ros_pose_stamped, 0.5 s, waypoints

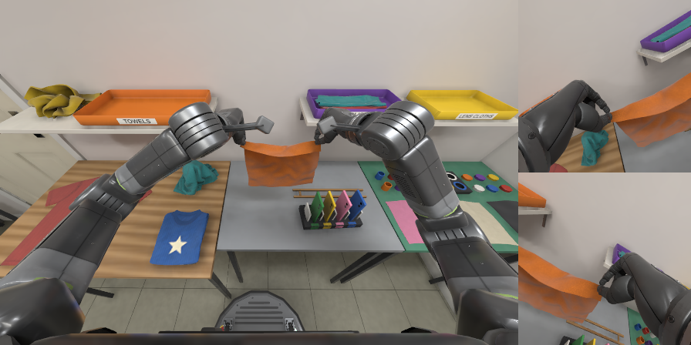R 484 -171 404, 36 17 -91, 93 1 37, 0, tips 15 39 124, 17 53 124, 7 45 67, -10 42 60, -22 41 54. L 483 44 405, 36 -17 -92, -93 -1 -37, 0, tips 16 -38 123, 17 -53 124, 6 -45 63, -10 -43 56, -22 -42 51. Base. Head 0 47. Camera 82 -4 702, 67 0 -74, 0 -100 0
right_pose: {position: {x: 0.4843, y: -0.1713, z: 0.4042}, orientation: {x: 0.678, y: 0.705, z: 0.193, w: 0.073}}
right_gripper: {position: 0.0000}
right_thumb: {thumb_x: 0.0155, thumb_y: 0.0390, thumb_z: 0.1236}
right_index: {index_x: 0.0165, index_y: 0.0532, index_z: 0.1244}
right_middle: {middle_x: 0.0069, middle_y: 0.0445, middle_z: 0.0666}
right_ring: {ring_x: -0.0097, ring_y: 0.0416, ring_z: 0.0596}
right_little: {little_x: -0.0215, little_y: 0.0409, little_z: 0.0537}
left_pose: {position: {x: 0.4830, y: 0.0435, z: 0.4046}, orientation: {x: -0.683, y: 0.701, z: -0.192, w: 0.072}}
left_gripper: {position: 0.0000}
left_thumb: {thumb_x: 0.0158, thumb_y: -0.0384, thumb_z: 0.1232}
left_index: {index_x: 0.0167, index_y: -0.0528, index_z: 0.1243}
left_middle: {middle_x: 0.0065, middle_y: -0.0452, middle_z: 0.0627}
left_ring: {ring_x: -0.0101, ring_y: -0.0430, ring_z: 0.0561}
left_little: {little_x: -0.0221, little_y: -0.0420, little_z: 0.0512}
base: {forward: 0.0000, left: 0.0000, turn_left: 0.000}
head: {pan: -0.001, tilt: 0.821}

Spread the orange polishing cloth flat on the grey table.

right_pose: {position: {x: 0.4743, y: -0.1673, z: 0.4082}, orientation: {x: 0.677, y: 0.706, z: 0.195, w: 0.076}}
right_thumb: {thumb_x: 0.0157, thumb_y: 0.0419, thumb_z: 0.1226}
right_index: {index_x: 0.0167, index_y: 0.0514, index_z: 0.1238}
right_middle: {middle_x: 0.0069, middle_y: 0.0445, middle_z: 0.0667}
right_ring: {ring_x: -0.0097, ring_y: 0.0416, ring_z: 0.0597}
right_little: {little_x: -0.0209, little_y: 0.0409, little_z: 0.0531}
left_pose: {position: {x: 0.4730, y: 0.0476, z: 0.4086}, orientation: {x: -0.683, y: 0.701, z: -0.195, w: 0.074}}
left_gripper: {position: 0.0005}
left_thumb: {thumb_x: 0.0164, thumb_y: -0.0468, thumb_z: 0.1204}
left_index: {index_x: 0.0182, index_y: -0.0455, index_z: 0.1210}
left_middle: {middle_x: 0.0065, middle_y: -0.0446, middle_z: 0.0630}
left_ring: {ring_x: -0.0103, ring_y: -0.0424, ring_z: 0.0565}
left_little: {little_x: -0.0217, little_y: -0.0420, little_z: 0.0512}
base: {forward: -0.1158, left: 0.0086, turn_left: 0.000}
head: {pan: -0.005, tilt: 0.823}
